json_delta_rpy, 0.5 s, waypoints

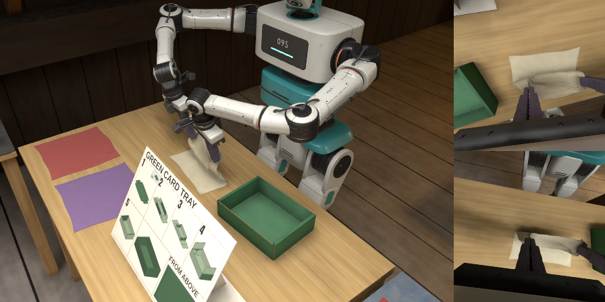R 404 -165 100, -25 14 -96, 8 99 13, 3. L 419 -6 99, -27 -9 -96, -8 -99 12, 3. Base. Camera 1053 871 920, -50 -64 -59, -79 62 0

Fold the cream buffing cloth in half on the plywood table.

{"right": {"position": {"x": -45.1, "y": 6.5, "z": 67.7}, "rotation": {"roll": -0.8, "pitch": -9.7, "yaw": 0.8}, "grip": 0.03}, "left": {"position": {"x": -50.9, "y": 6.5, "z": 67.4}, "rotation": {"roll": -1.0, "pitch": -9.7, "yaw": 2.7}, "grip": 0.03}, "base": {"forward": 0.0, "left": -0.1, "turn_left": 0.0}}
